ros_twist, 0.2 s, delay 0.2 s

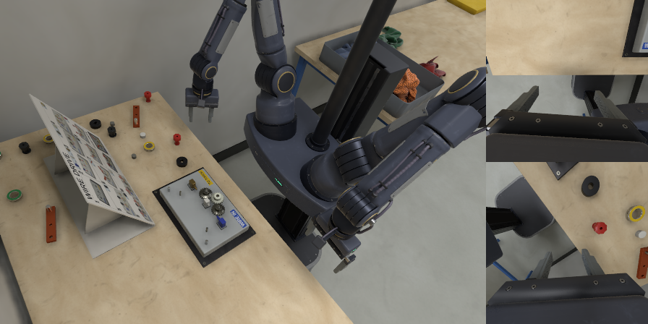R 286 -292 949, 0 0 -100, 90 -43 0, 58. L 241 330 994, 0 0 -100, 0 -100 0, 110. Base. Camera 727 473 1791, -43 -48 -77, -84 52 15

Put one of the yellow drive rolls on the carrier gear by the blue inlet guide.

right_twist: {linear: {x: 0.001, y: -0.009, z: -0.003}, angular: {x: 0.00, y: 0.00, z: 0.00}}
right_gripper: {position: 0.058}
left_twist: {linear: {x: 0.002, y: -0.009, z: 0.003}, angular: {x: 0.00, y: 0.00, z: 0.00}}
left_gripper: {position: 0.110}
cmd_vel: {linear: {x: 0.070, y: -0.182}, angular: {z: 0.41}}
